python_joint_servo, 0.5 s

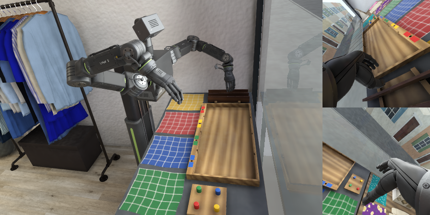R joints 37 128 -15 108 124 -67 6, 362 -438 473, 0 0 -100, 100 0 0, 81, tips 13 -10 103, 18 89 104, 3 90 105, -11 90 102, -24 88 86. L joints 104 83 -123 105 123 -51 -68, 418 342 127, 0 -1 -100, -32 95 -1, 39, tips 13 -14 104, 18 -65 105, 4 -65 105, -10 -66 102, -23 -68 92. Torso joints 740. Base. Camera 692 -1072 844, -43 75 -49, 90 42 -15
right.servo_j([0.640, 2.227, -0.254, 1.889, 2.165, -1.175, 0.111])
right.gripper.move(0.081)
right.move_thumb(0.013, -0.010, 0.103)
right.move_index(0.018, 0.089, 0.104)
right.move_middle(0.003, 0.090, 0.105)
right.move_ring(-0.011, 0.090, 0.102)
right.move_little(-0.024, 0.088, 0.086)
left.servo_j([1.815, 1.457, -2.144, 1.831, 2.148, -0.897, -1.192])
left.gripper.move(0.039)
left.move_thumb(0.013, -0.014, 0.104)
left.move_index(0.018, -0.065, 0.105)
left.move_middle(0.004, -0.065, 0.105)
left.move_ring(-0.010, -0.066, 0.102)
left.move_little(-0.023, -0.068, 0.092)
torso.move(0.740)
base.move(0.000, 0.000, 0.000)

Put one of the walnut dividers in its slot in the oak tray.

right.servo_j([0.641, 2.227, -0.255, 1.890, 2.165, -1.176, 0.111])
left.servo_j([1.772, 1.439, -2.133, 1.726, 2.238, -1.011, -1.439])
left.gripper.move(0.031)
left.move_thumb(0.013, -0.018, 0.104)
left.move_index(0.018, -0.062, 0.105)
left.move_middle(0.004, -0.063, 0.105)
left.move_ring(-0.010, -0.064, 0.102)
left.move_little(-0.023, -0.067, 0.092)
base.move(0.000, 0.000, -0.001)
